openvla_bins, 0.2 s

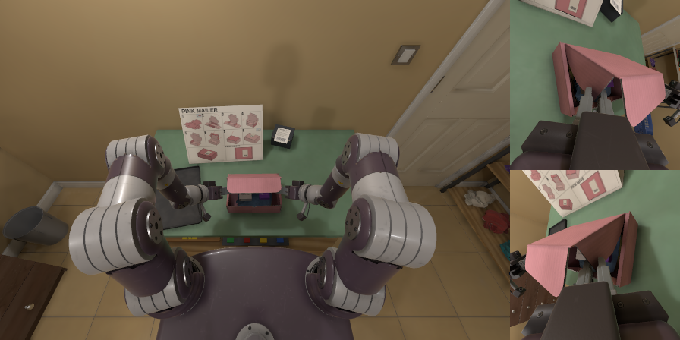R 104 84 820, -64 -2 77, 77 6 64, 14. L -114 86 817, 62 -2 78, 78 -7 -62, 14. Base. Head 0 54. Camera 1608, 0 -58 -81

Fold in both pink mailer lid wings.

129 141 136 132 123 125 28 128 142 136 132 132 128 29 128 128 128 128 128
